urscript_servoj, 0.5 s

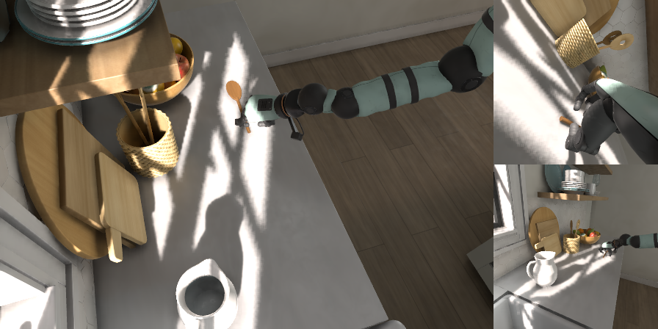R joints -79 8 70 24 -28 -21, 207 505 40, 40 6 -92, 28 94 18, 12, tips 16 26 108, 22 64 108, 5 43 74, -11 40 66, -27 37 59. Torso joints 552. Base. Camera -435 697 860, 52 -14 -84, -26 -97 0
servoj([-1.3810, 0.1460, 1.2175, 0.4207, -0.4871, -0.3695])
rq_move(222)
set_thumb([0.016, 0.026, 0.108])
set_index([0.022, 0.064, 0.108])
set_middle([0.005, 0.043, 0.074])
set_ring([-0.011, 0.040, 0.066])
set_little([-0.027, 0.037, 0.059])
set_torso([0.552])
set_base([0.000, 0.000, 0.0000])

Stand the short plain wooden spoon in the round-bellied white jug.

servoj([-1.3438, 0.1843, 1.1836, 0.3611, -0.5089, -0.4674])
set_thumb([0.016, 0.027, 0.108])
set_index([0.022, 0.066, 0.109])
set_middle([0.005, 0.044, 0.074])
set_little([-0.027, 0.037, 0.060])
